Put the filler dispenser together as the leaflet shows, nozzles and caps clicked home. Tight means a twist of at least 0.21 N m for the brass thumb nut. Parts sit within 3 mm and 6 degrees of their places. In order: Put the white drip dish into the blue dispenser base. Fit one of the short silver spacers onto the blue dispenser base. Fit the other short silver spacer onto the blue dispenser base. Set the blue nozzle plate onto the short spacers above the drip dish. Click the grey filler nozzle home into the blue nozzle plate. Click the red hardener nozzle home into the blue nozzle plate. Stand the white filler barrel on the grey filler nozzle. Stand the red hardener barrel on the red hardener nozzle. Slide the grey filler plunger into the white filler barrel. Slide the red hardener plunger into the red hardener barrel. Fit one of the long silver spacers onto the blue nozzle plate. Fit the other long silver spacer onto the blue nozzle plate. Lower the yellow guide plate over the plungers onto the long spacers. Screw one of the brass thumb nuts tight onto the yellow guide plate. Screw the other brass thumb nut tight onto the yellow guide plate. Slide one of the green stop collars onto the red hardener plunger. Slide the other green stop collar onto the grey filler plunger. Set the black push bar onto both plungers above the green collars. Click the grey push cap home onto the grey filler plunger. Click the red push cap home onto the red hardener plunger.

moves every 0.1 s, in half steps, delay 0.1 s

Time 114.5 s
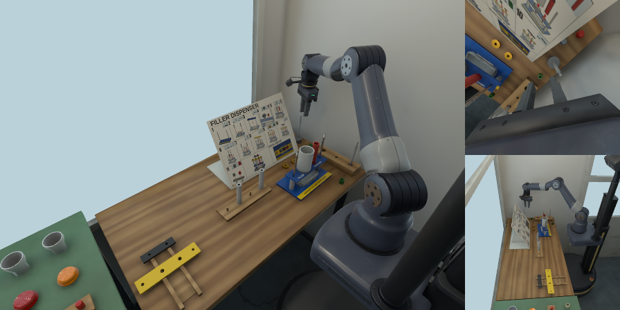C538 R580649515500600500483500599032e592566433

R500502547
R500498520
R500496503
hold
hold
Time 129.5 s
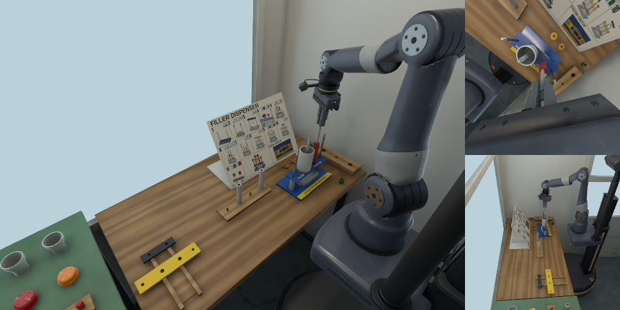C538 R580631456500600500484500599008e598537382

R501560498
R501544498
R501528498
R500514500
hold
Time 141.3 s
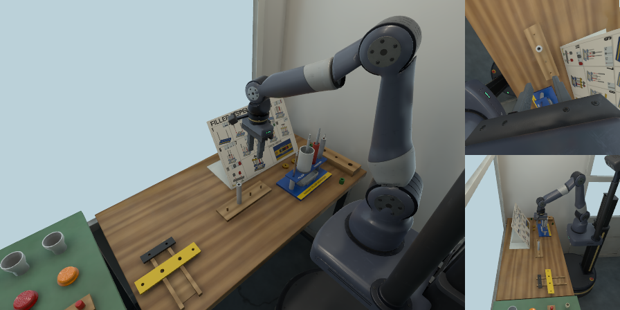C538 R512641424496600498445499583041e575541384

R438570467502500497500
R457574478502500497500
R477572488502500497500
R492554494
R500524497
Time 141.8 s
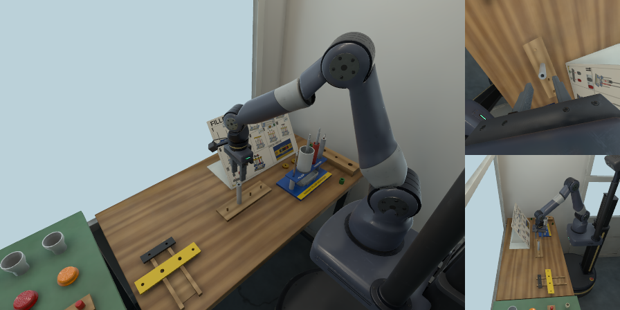C538 R501660418500600500445500583041e560549388

hold
hold
hold
R502498501
R502504501
R503530502
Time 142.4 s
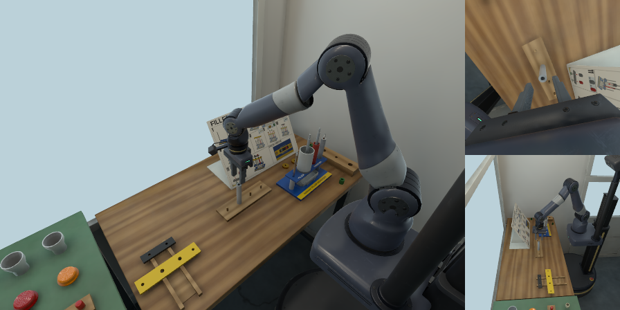C538 R501660418499600500445500583041e559549388

R505554504503500500500
R505558504
R504548501
R503526500
hold
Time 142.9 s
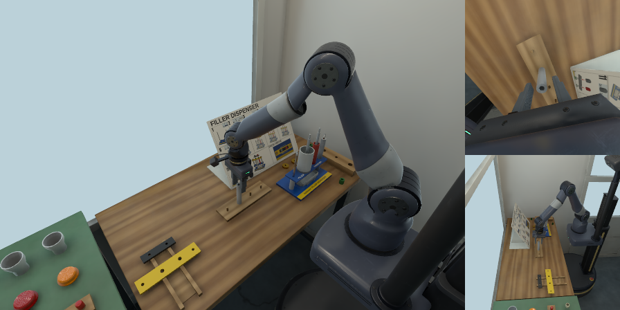C538 R501673419500600501445499583041e554553391

R503500500
R503500500500500500460
R503498500500500500460
R502498501500500500460
hold
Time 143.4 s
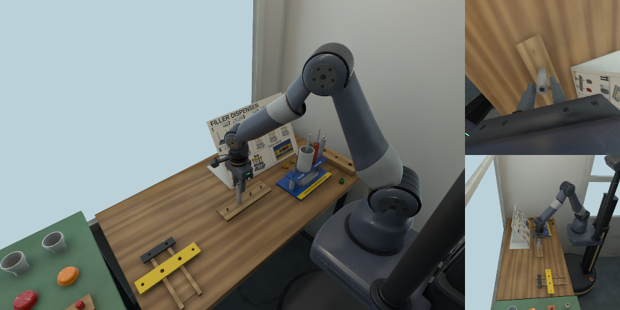C538 R501673419500600501445499583022e553554391

hold
hold
R501498498
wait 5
R504498501
hold
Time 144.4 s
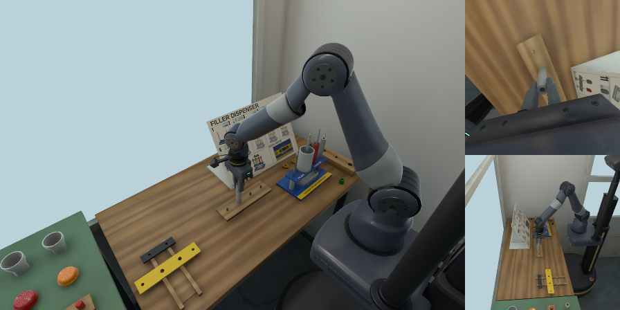C538 R501673418500600501445499583018e553554391

hold
hold
R503472500500500500506
R509446502
R531430508
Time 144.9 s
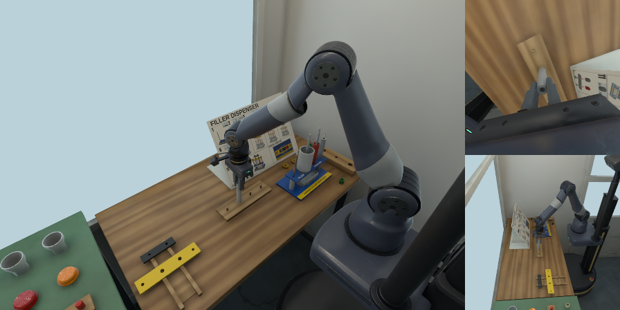C538 R501669419500600501445499583019e554553391

R557428517
R572428523500500500506
R577430524
R579430524
R579430524
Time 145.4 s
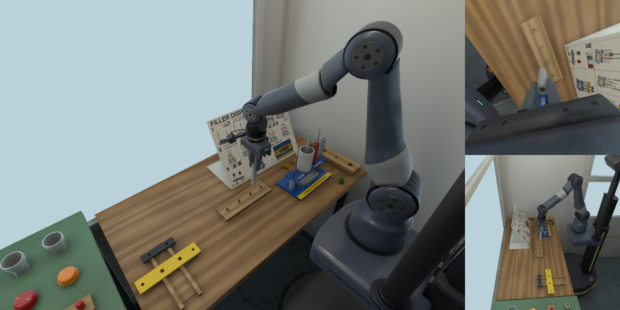C538 R518650424499600501445498583019e572543386

R578430522
R578428525
R578430525
R579434524
R581438525
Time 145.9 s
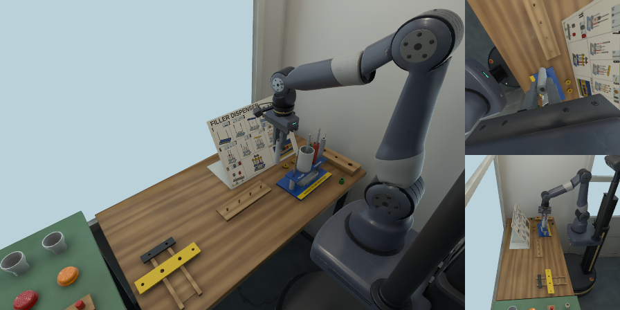C538 R539632431499600501445498583019e591536377

R580444526
R566470521
R548494516
R526504509
hold
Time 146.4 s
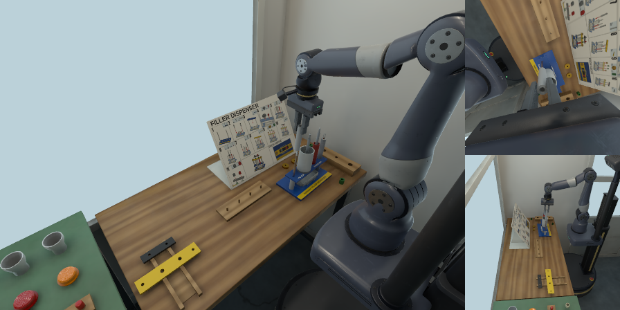C538 R556623436500600501445499583019e600535369

R502500501
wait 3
R500500500
hold
R500500500
hold
hold
R500510500500500500490
R498520499
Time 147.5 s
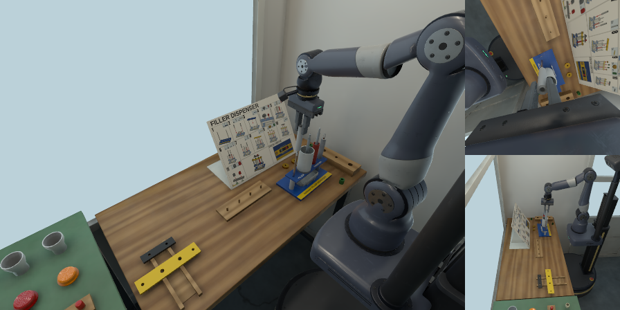C538 R556623436500600502445499583019e599535370

R498526499
R500532500
R500550500
R502564501
R502574501
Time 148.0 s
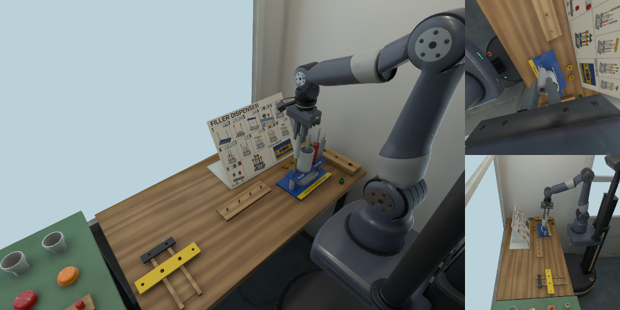C538 R556634436500600501445499583018e597535373

R502576501
R500572500
R500566500
R500548500
R502530501
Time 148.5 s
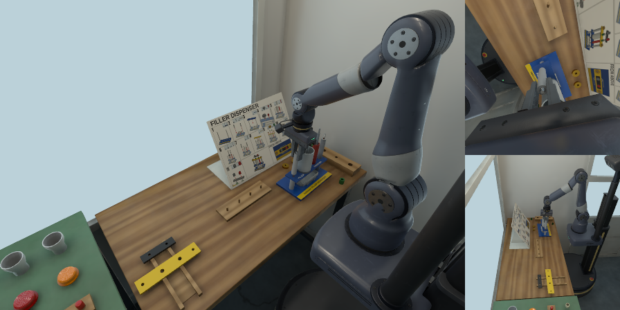C538 R556654436500600501445499583018e590537383

R502514501
hold
hold
R500500500500500500516
hold
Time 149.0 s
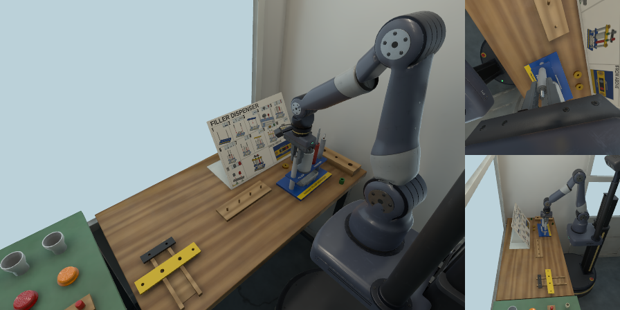C538 R556657436500600501445499583018e589538386

hold
hold
R501492498
R500464497
R490438493500500500526
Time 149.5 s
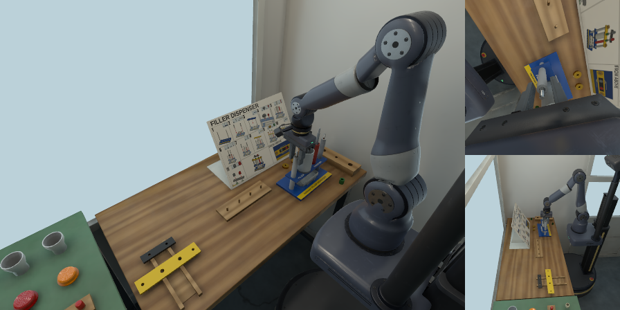C538 R556655436500600501445499583034e589538386

R461452472500498500500
R434488449
R418514440498498499500
R416526438499498502500
R415530437499498502500
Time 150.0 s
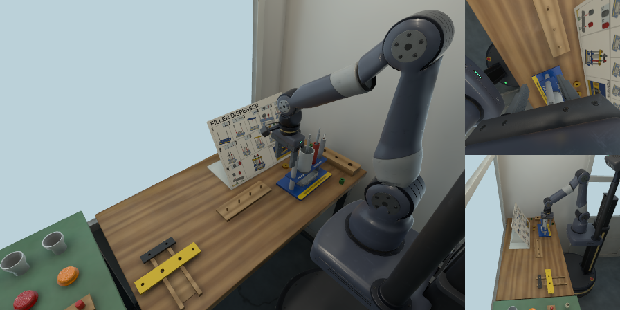C538 R541649425501600501443499582060e588537379

R416532436499498502500
R414532434499496502500
R415532437
R416532438499498502500
R416532438499498502500
